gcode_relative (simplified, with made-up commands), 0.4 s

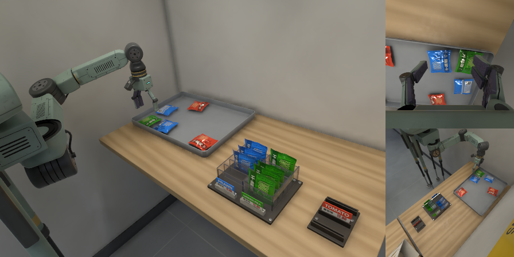R 685 193 954, 0 -2 -100, -16 99 -2, 96. Base. Camera 156 -702 1438, 56 64 -53, 70 -71 -12

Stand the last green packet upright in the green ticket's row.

G91 G1 X6.7 Y67.6 Z-43.5 A0.1 B0.3 C-7.3 S95.8
